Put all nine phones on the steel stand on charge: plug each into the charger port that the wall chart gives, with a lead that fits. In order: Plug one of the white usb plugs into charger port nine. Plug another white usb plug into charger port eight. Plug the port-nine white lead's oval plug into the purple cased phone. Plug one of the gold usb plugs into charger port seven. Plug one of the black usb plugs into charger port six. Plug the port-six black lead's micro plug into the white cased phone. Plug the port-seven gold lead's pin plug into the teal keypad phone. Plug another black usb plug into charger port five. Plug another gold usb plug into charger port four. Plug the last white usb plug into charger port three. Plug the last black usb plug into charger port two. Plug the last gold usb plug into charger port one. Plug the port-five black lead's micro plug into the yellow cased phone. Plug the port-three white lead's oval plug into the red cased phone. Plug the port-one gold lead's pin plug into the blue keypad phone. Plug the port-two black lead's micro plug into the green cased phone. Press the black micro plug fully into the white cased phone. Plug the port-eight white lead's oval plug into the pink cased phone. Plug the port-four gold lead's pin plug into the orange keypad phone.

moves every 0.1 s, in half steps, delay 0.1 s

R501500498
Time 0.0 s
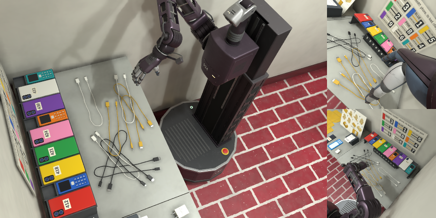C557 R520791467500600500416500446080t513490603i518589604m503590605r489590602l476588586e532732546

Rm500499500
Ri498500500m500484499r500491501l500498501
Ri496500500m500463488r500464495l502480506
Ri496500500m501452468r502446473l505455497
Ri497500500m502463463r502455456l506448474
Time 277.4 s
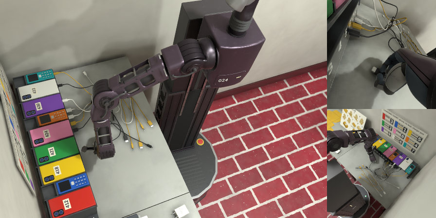C557 R472860423477597502507500600000t515530590i515548591m505537563r492534555l482533550e483756420

Ri497514502
Rt500497501i498511503
Ri500500499
Ri501494499
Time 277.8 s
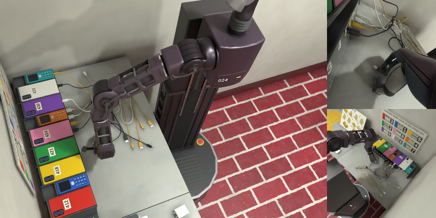C557 R472861423478597501507500600016t514522590i513564593m505537562r492534555l482533550e483757421

hold
hold
hold
R503498499i500499500
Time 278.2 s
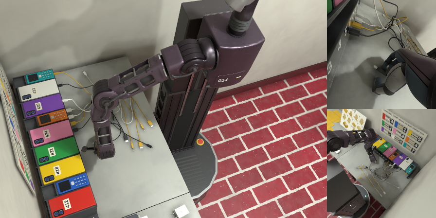C557 R472861423478597501507500600013t515522591i514558592m505537562r492534555l482533550e483757421

R504490500500500504500
R506480501502500510500
R512466502500500516500
R521454502500500521500
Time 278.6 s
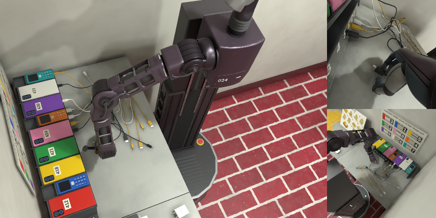C557 R472859423475597502507500600012t515522591i514557592m505537562r492534555l482533550e482755420

R536448505501500523500
R543448509502500522500
R541456508503500515500
R533468506
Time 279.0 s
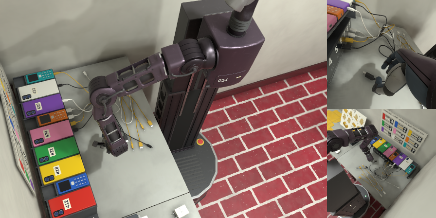C557 R478849424460592502506501600012t515522591i514557592m505537562r492534555l482533550e480749419

R519484503
R508494502
hold
hold
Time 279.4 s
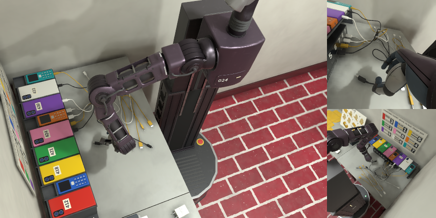C557 R482844425458591503506500600012t515522591i514557592m505537562r492534555l482533550e480747418

R487508500500502500500t500501499i501498499
R469520499500504500500t500504498i501495498m500500499r500500499l500500499
R457536500500506500500t500501499i500498499m499500500r499500500l500500499
R457548500500506500500t500504499i500496499m500500499r500500499
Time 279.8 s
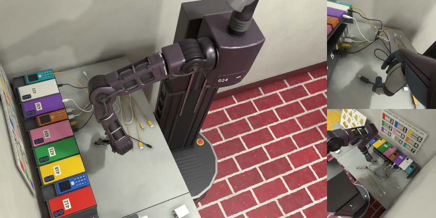C557 R479846425458591503508500600010t515523590i515555591m505537562r492534555l482533550e480748418

R469552499500506500500t500499501i500500501m500500501r500500501l500500501
R484548500t500503500i500497500m500500499r500500499l500500499
R496538500t500499501i500502501m500500501r500500501l500500501
R500528500
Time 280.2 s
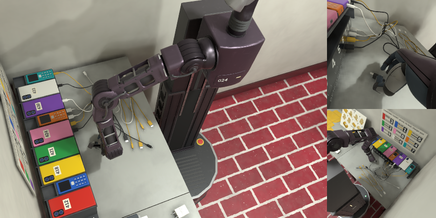C557 R472857425458591505512500599007t515525590i515553591m505537562r492534555l482533550e483757420

R501520498
R501514498
hold
hold
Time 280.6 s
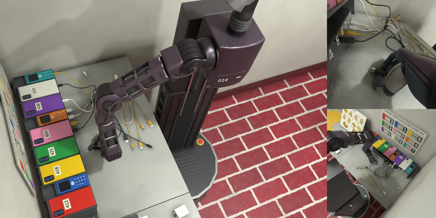C557 R471862425458591505512500599008t515524590i515555591m505537563r492534556l482533550e485761420

hold
Rt500505500i500495500
hold
hold
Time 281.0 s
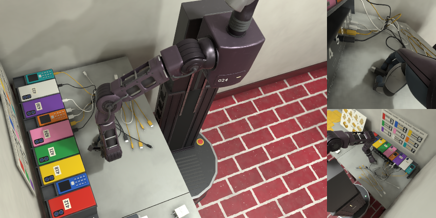C557 R471862425458591505512500599008t515525590i515554591m505537563r492534556l482533550e485761420

Ri501495500
Rt500496500i501495500
R502500501
Rt500498500i500499500
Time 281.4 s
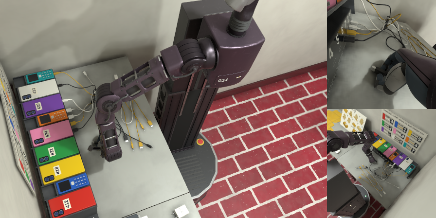C557 R471862425458591505512500599001t515528590i516548592m505537563r492534556l482533550e485761420

Rt500504499i500498498m500500499r500500499l500500499
Rt500507498i500496497m500500497r500500497l501500498
Rt500505498i500497498
Rt500504499i501496499m500500497l501500498
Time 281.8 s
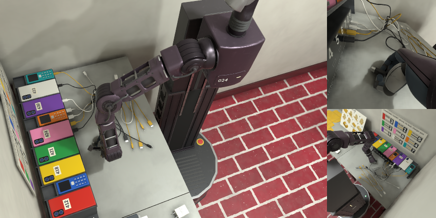C557 R471862425458591505512500599001t515528590i516546591m505537562r492534555l482533550e485762420

Rt500504499i501495498m500500497r500500498l501500498
Rt500505499r500500498
R503498499500494500500t501506498i501494497m500500497r500500498l500500498
R503496499500488500500r500500498l500500498
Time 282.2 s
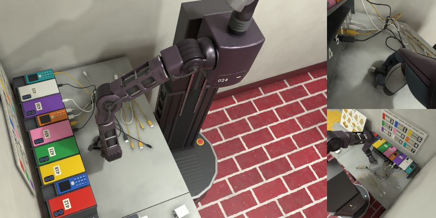C557 R471862425458591505512500599000t515529590i516545591m505537558r492534552l483533547e485762420

R502494501500480500500t501507498i501493497m500500497r500500498
R502494501500474500500t500507497i501493496r500500498l500500498
R503492499499468502500m500500498r500500498
R501492498499464502500m500501498r500501498l500501499
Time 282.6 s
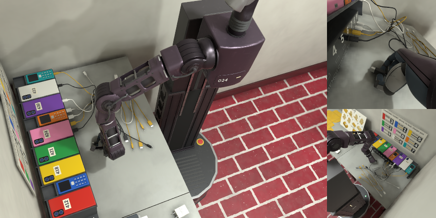C557 R471861425458591500499500600000t515529590i516545592m505537555r492534550l482533545e485760420

R501492498500462500500l500501499
R501492498500460500500t501508496
R502492496500460500500r499501499l500501499
R502492496500460500500i502492495
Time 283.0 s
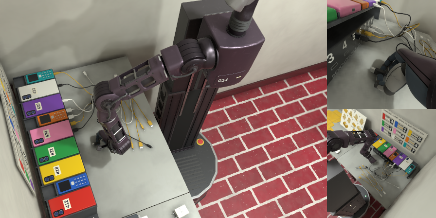C557 R471860424460591488472500596000t514529590i516545592m505538553r492535548l482534544e484759421

R501492494499460502500
R501494494499460502500r500501499l500501500
R502494492500462500500
R500494491502462501500t502509496i498492494
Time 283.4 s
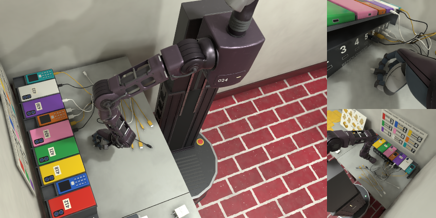C557 R471858422465591477446500584000t514529590i520545592m505538553r491535547l482535543e483758421

R500494491500460500500
R500496491500460500500i499491494
R501496489500460500500
R502496488499460502500
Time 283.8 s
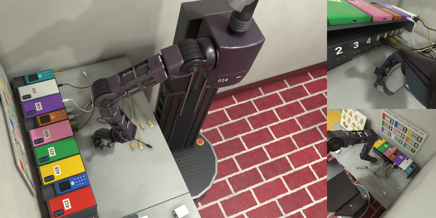C557 R471857420473591468424500565000t515529590i516545592m505538553r492536547l482535543e482757422

R502496488499462502500t501510495
R502496488500462500500
R501496485500460500500
R500496484500460500500
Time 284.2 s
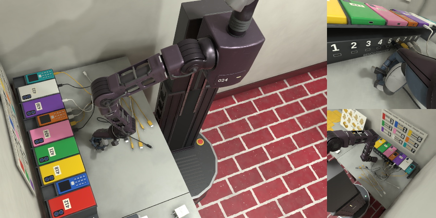C557 R472857417482591462409500542000t515529590i516545592m505538553r492536547l482535543e482756423

R499498486500464500500
R499498488500472500500
R502498492499484502500
hold
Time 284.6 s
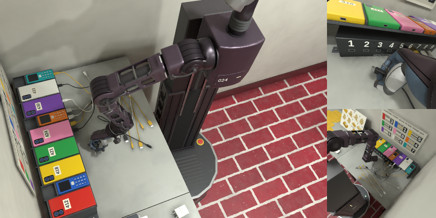C557 R472857414492591459402500518000t515529590i516545592m505538553r492536547l482535543e481755424

hold
hold
B501501501
B507506507
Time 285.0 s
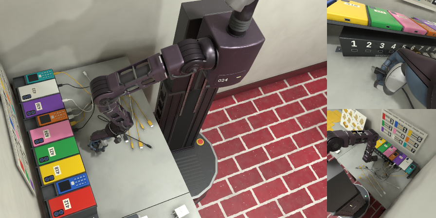C557 R472856414493590458401499515000t515529590i516545592m505538553r492536547l482535543e481756424

B518516517
R506498497500500500500 B529526527
B536531533
B536532534
